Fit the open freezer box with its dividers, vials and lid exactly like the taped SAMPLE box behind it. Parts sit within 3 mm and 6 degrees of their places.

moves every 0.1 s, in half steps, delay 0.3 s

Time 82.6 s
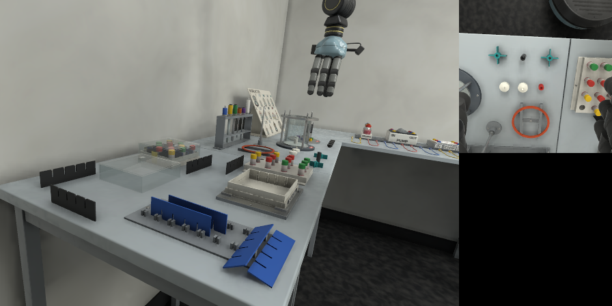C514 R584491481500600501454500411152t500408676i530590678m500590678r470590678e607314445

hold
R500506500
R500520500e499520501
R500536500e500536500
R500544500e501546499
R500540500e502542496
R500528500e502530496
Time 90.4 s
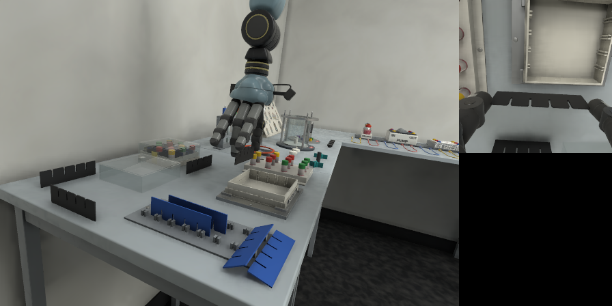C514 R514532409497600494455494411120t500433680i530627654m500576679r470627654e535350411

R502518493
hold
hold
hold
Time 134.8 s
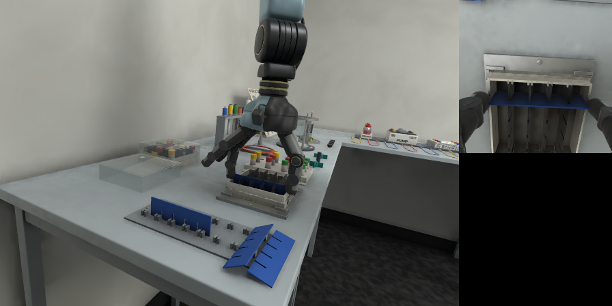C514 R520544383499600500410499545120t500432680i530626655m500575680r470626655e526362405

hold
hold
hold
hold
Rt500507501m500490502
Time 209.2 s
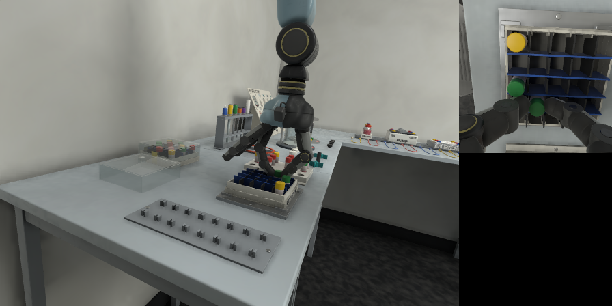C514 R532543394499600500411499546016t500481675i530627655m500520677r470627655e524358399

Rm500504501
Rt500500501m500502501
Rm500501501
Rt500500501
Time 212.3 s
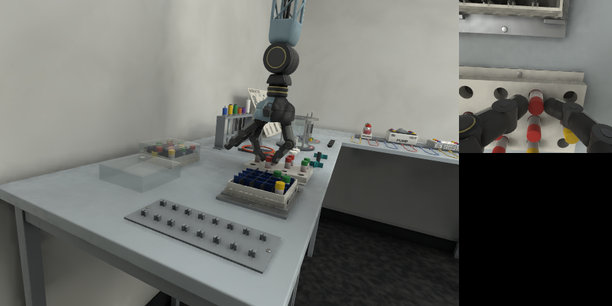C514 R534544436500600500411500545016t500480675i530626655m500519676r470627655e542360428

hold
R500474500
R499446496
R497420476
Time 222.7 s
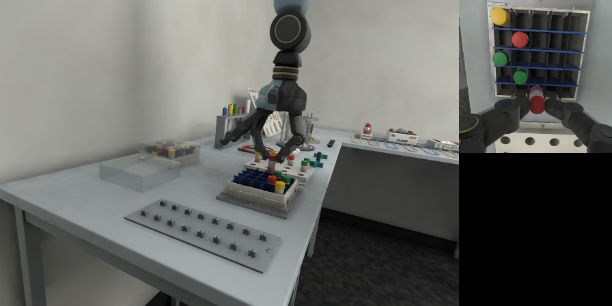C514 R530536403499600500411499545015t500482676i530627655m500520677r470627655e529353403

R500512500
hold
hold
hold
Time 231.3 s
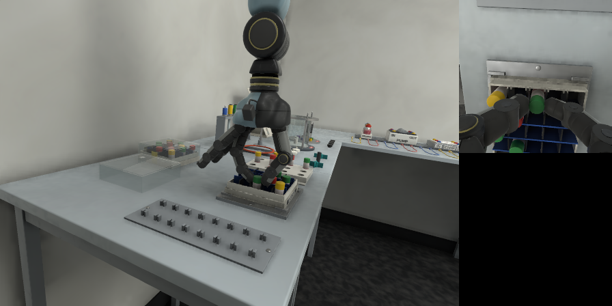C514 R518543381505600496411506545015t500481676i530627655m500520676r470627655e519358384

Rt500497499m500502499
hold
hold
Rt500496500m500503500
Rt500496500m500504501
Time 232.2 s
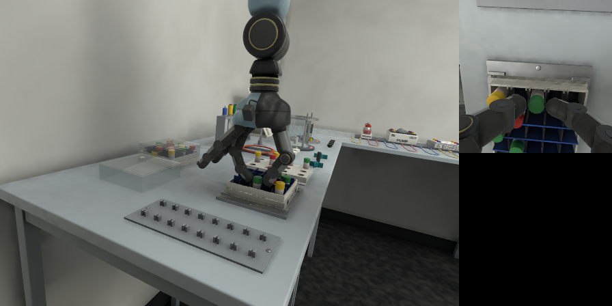C514 R518543381505600496411506545025t500475676i530627655m500523676r470627655e519358384

hold
Rm500501501
Rm500501501
Rm500501501
R500488503t500498500i500498502m500501501r500498502
R501464507
R511454533500504500500
R524466572501512501500
R535488608501520501500
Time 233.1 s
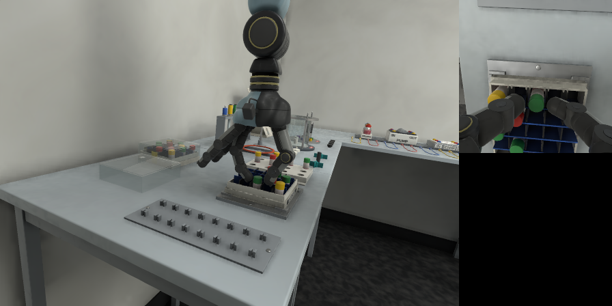C514 R518540382505600496411506545027t500474676i530625656m500525678r470626656e520355384

R538498624501526501500
R539500626501530501500
R540498623503534503500
R540500623503534503500
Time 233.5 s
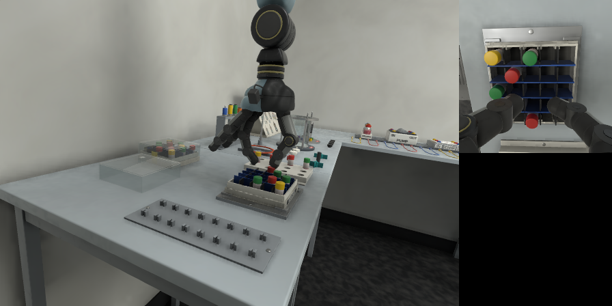C514 R524535400503600497417505556028t500473676i530625657m500525678r470625657e528351400

R539500626503534503500
R537500620504530502500
R536500610504526502500
R526512587504518502500
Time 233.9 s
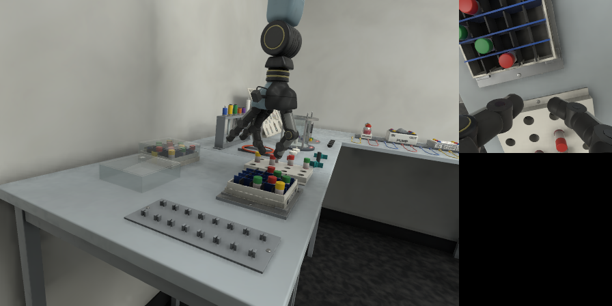C514 R531535422501600498430503572028t500473676i530625657m500525678r470625657e537351416

R518534556503514500500
R508546527
R504542507500504500500
R501526501
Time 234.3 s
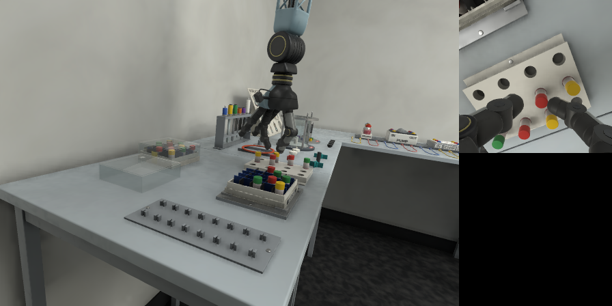C514 R538538444500600500444500583028t500473676i530625657m500525678r470625657e549355432

R500510500501500501500
R499502499
hold
hold
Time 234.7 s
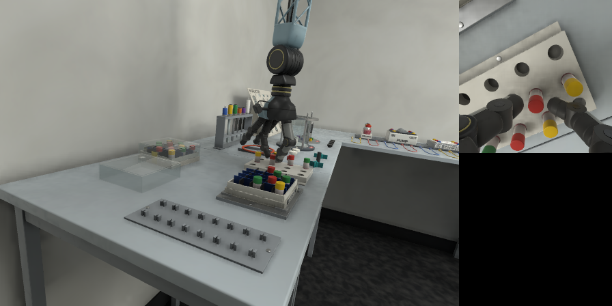C514 R539544445500600499446501584028t500473676i530625657m500525678r470625657e548360435

Rt500503501i500502498m500498501r500502498
Rt500506499m500495499
Rt500507499
Rt500507498m500495498
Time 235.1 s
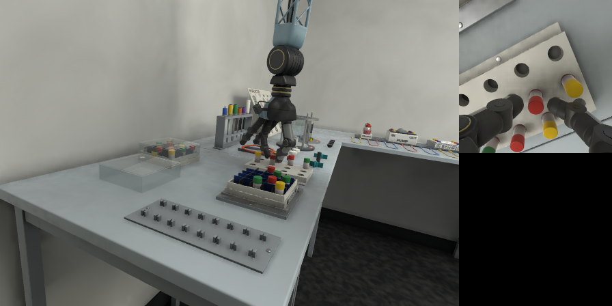C514 R538544445500600500445500584028t500473676i530625657m500525678r470625657e548360434

Rt500507498m500495498
Rt500506498m500495498
Rt500506498
Rt500505499
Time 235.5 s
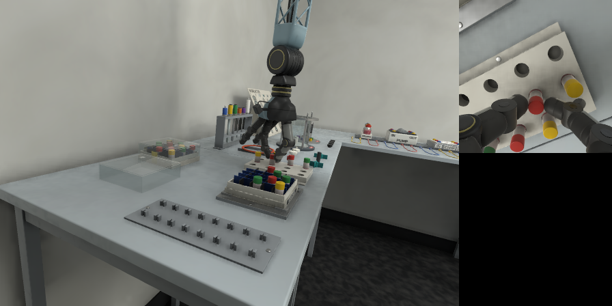C514 R538544445500600500445500584017t500480675i530627655m500520677r470627655e548360434

hold
Rm500494498
hold
hold
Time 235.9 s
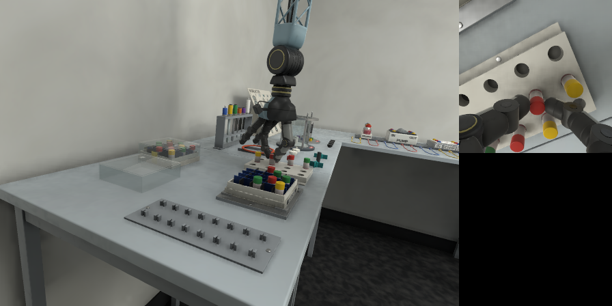C514 R538544445500600500445500584015t500482675i530627655m500520677r470627655e548360434

R500476500
R497452497
R491432478500494500500
R483434451500486500500
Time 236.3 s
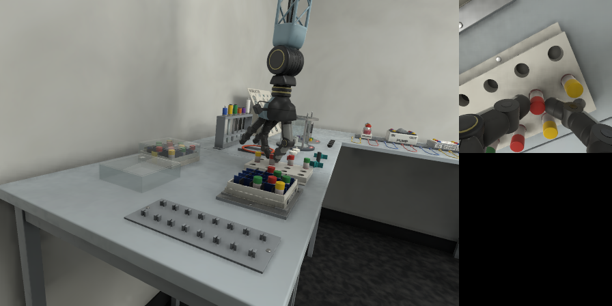C514 R538543445500600500445500584015t500482675i530627655m500520677r470627655e548359434

R469454420500474500500
R461478399500466500500
R457494388499460499500
R457496388499458499500
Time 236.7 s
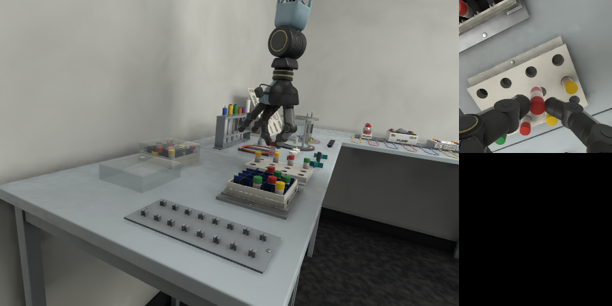C514 R536531439499600500440499580015t500482675i530627655m500520677r470627655e549349428

R461496396500462500500
R464496406500468500500
R471496422500476500500
R475498436499482501500
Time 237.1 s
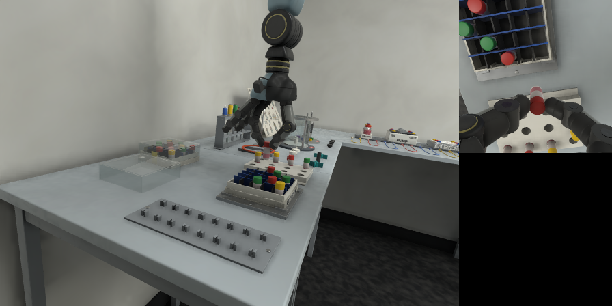C514 R527530416500600500420500560015t500482675i530627655m500520677r470627655e538346413

R487510461499490501500
R494520484497494500500
R497518497
R500508500500500500500
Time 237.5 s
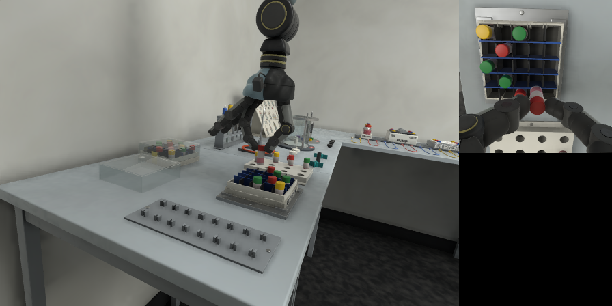C514 R521530401499600500411499546015t500482675i530627655m500520677r470627655e530345397

hold
hold
hold
R500510500501500501500
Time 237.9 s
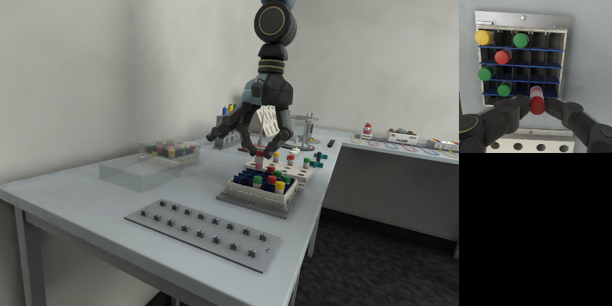C514 R521532400500600500411500545015t500482675i530627655m500520677r470627655e529348398

R500520500503500503500
R501530499
R500536500
R500536500
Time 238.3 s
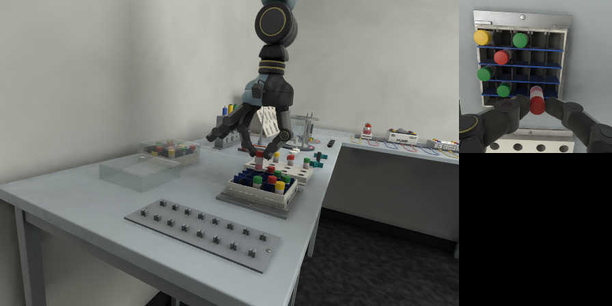C514 R521533400499600500411499545015t500482675i530627655m500520677r470627655e528348397

R500532500
R500522500
R500512500
hold
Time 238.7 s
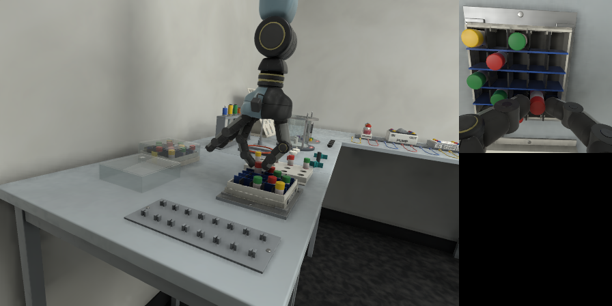C514 R521540400498600501411498545015t500482675i530627655m500520677r470627655e525355398

hold
hold
Rt500497499m500502499
hold
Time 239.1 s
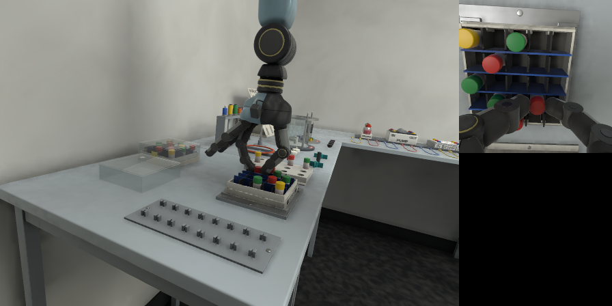C514 R521542400498600501411498545015t500482675i530627655m500520677r470627655e524358398

hold
Rt500496500m500503500
Rt500497501m500504501
Rt500498501
hold
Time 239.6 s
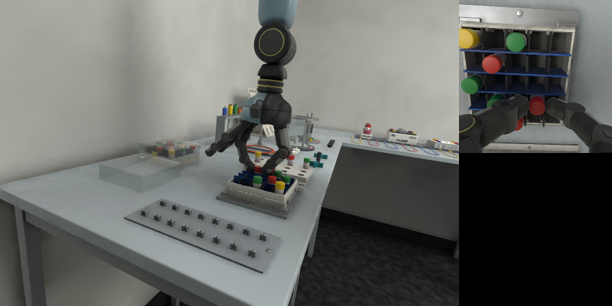C514 R521542400498600501411498545019t500480674i530627655m500522676r470627655e524358398

Rm500501501
Rm500501501
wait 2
R502478506t500496500i500498502m500499500r500498502
R503460519
R507464553
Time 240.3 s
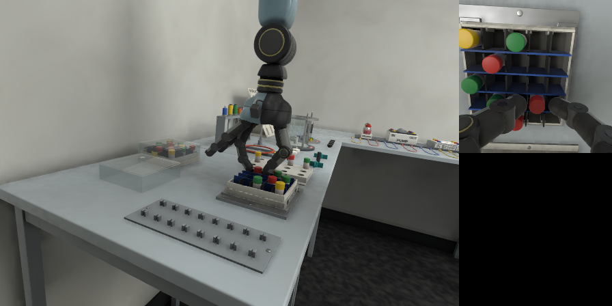C514 R521542400498600501411498545026t500477675i530627655m500526678r470627655e524358398

R510484590m500499500
R513498617
R514498624499500499500
R516498623
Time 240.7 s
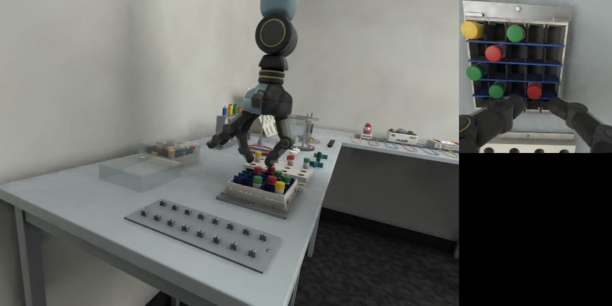C514 R522537404498600501411498545029t500474675i530625657m500526678r470625656e528352401

R514498621
R515500613501500499500
R513504598
R507518568
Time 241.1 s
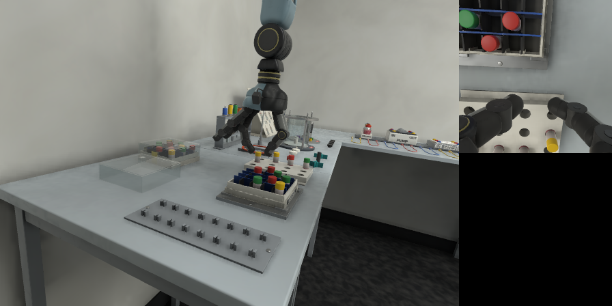C514 R524536428499600500411499545029t500473675i530625657m500525678r470625657e539353419

R505532541500500500500
R502538517
R501532504
R500516500
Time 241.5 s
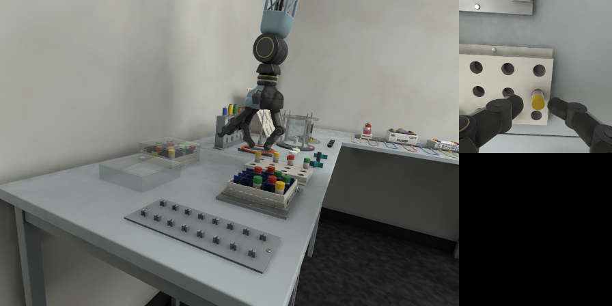C514 R527539449500600501411500545029t500473675i530625657m500525678r470625657e548358433

hold
R500500500
hold
hold
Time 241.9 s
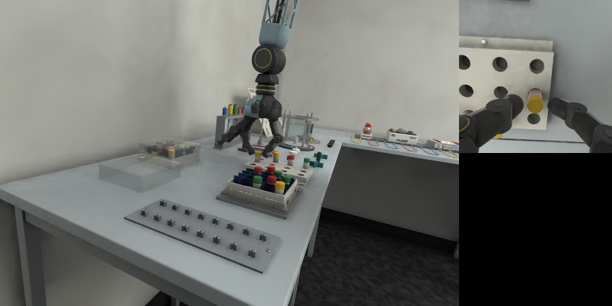C514 R527544451500600500411500545029t500473675i530625657m500525678r470625657e547362434

Rt500504500i500502498m500495498r500502498
Rt500505500
hold
Rt500505499m500495498
Rt500505499
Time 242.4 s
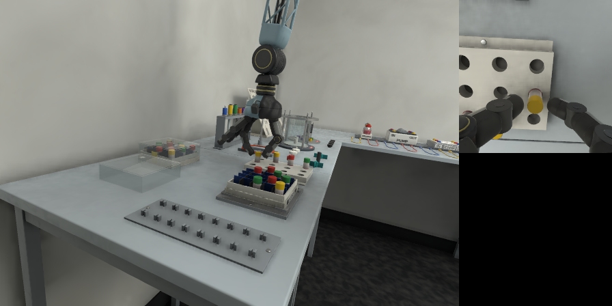C514 R527544451500600501411499545023t500475675i530626656m500522677r470626656e547362434

Rt500505499m500496499
Rm500496499
Rt500504500
hold
hold
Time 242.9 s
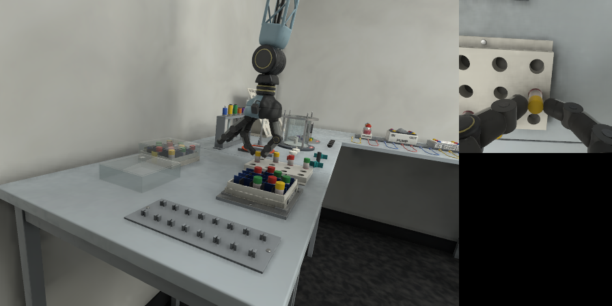C514 R527544451500600501411499545016t500480675i530627655m500519675r470627655e547362434

hold
R500474500
R499448496
R494422478
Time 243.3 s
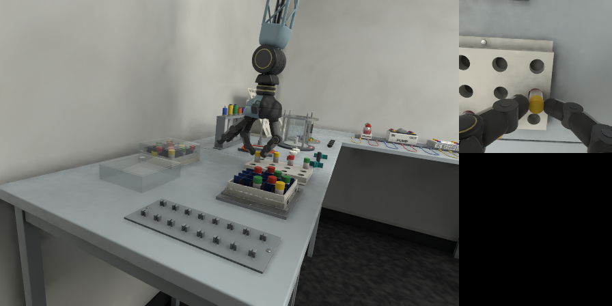C514 R527544451500600501411499545016t500481676i530627655m500519676r470627655e547362434

R490420453
R484442418
R479474390
R476494374
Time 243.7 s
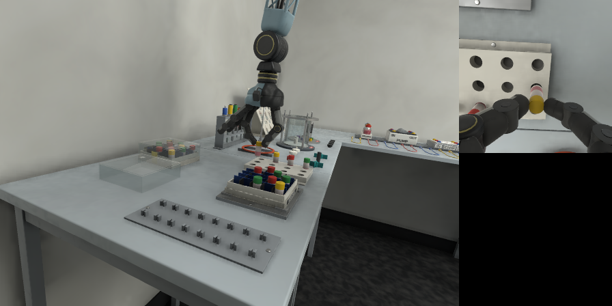C514 R527533448499600501411499545016t500481676i530627655m500519676r470627655e548354431

R475500372
R476500374
R479500377
R480500384
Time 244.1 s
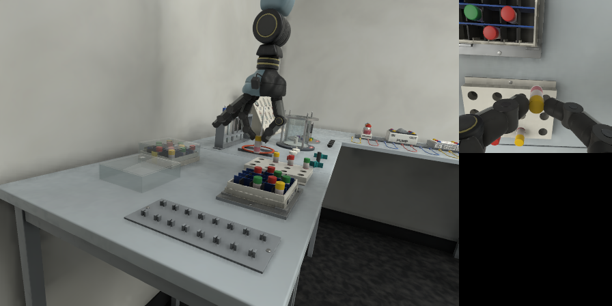C514 R522527423500600501411499545016t500481676i530627655m500519676r470627655e538344411

R481500394497500500500
R484502410
R486506430
R491516457
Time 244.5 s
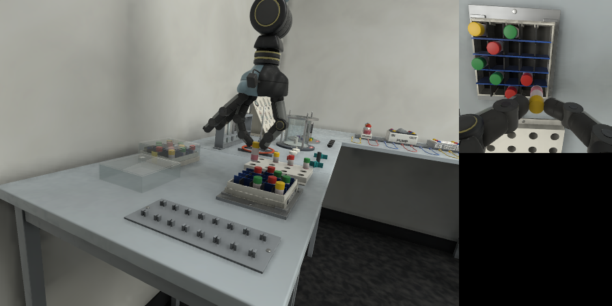C514 R517527399500600500411499545016t500481676i530627655m500519676r470627655e529343393

R497524481
R500520497
R501508501
hold
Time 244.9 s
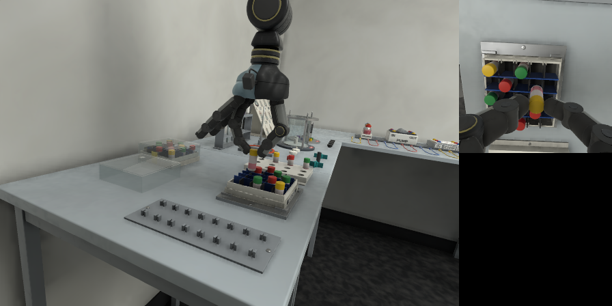C514 R515529389500600500411500545016t500481676i530627655m500519676r470627655e526345386

hold
hold
R500504503
R500510503
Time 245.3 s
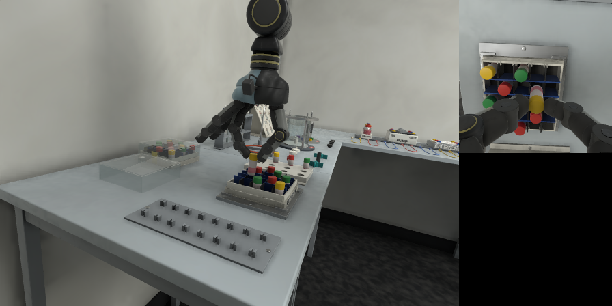C514 R516531389500600500411500545016t500481676i530627655m500519676r470627655e525347386

R499514501
R499518501
R500526500
R501534499
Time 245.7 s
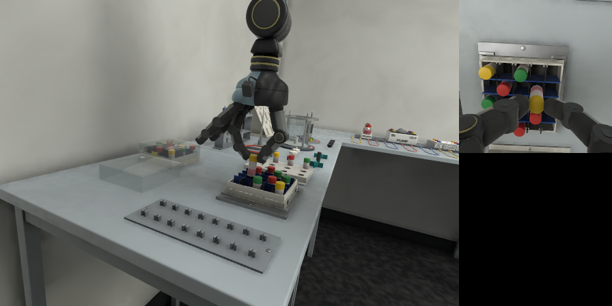C514 R515533389500600499411500545016t500481676i530627655m500519676r470627655e524349387

R500534500501500501500
R500530500
R501522499
R500512500
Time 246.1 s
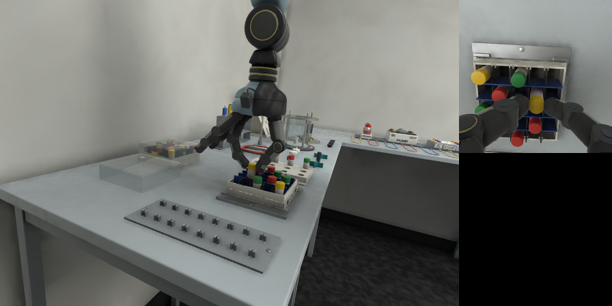C514 R515539389500600500411500545016t500481676i530627655m500519676r470627655e522355388

hold
hold
hold
Rt500496500m500502500
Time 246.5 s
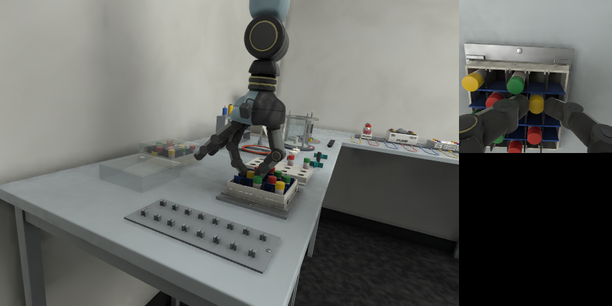C514 R515542389499600500411499545016t500481676i530627655m500519676r470627655e520358388

Rt500497499
hold
Rt500497499m500502499
Rt500497501m500504501
Rm500503501
Rm500500501
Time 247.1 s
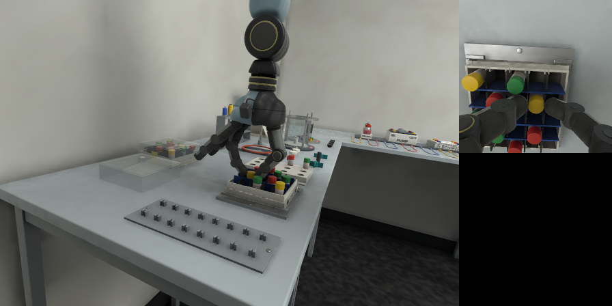C514 R515542389499600500411499545020t500478675i530627655m500521676r470627655e520358388

Rm500500501
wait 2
R505476506t500498500i500498502m500501501r500498502
R516454518500498500500m500501501
R544456549500490500500
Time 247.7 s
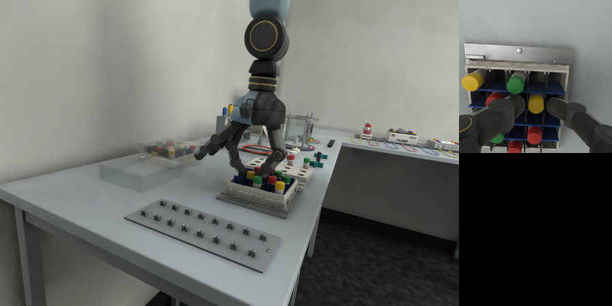C514 R515542389499600500411499545025t500475676i530627655m500524677r470627655e520358388

R573480579499484499500
R589498600499478499500
R595500603499472499500
R596500602500468500500
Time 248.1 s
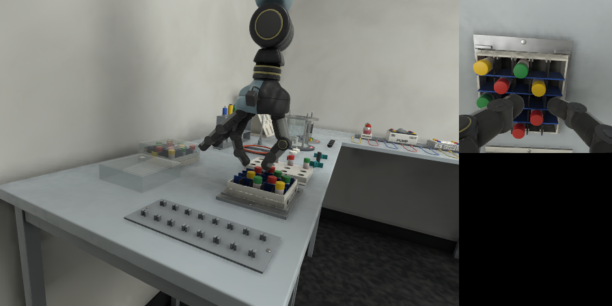C514 R521535395499600500409499541028t500473676i530625657m500525678r470625657e527351396

R596498602500468500500
R595500603500468500500
R595500603500470497500
R591500596500472497500
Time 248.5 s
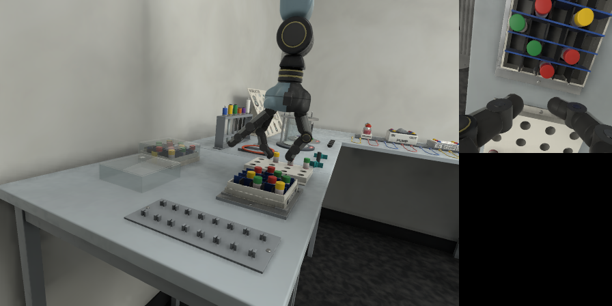C514 R540535416499600500402499522029t500473676i530625657m500525678r470625657e539351417

R579504585500478500500
R559524563500484500500
R537542539500490500500
R515546516501494499500
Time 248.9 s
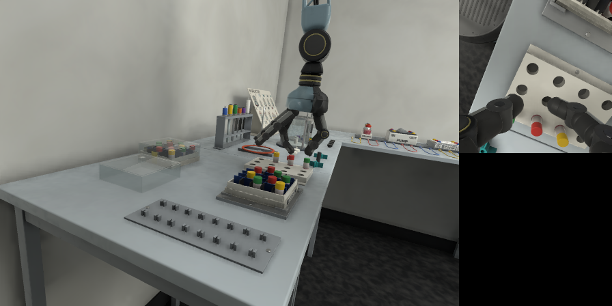C514 R557535434500600500400500503029t500473676i530625657m500525678r470625657e550351431

R504536504
R499520499
R499508499
hold
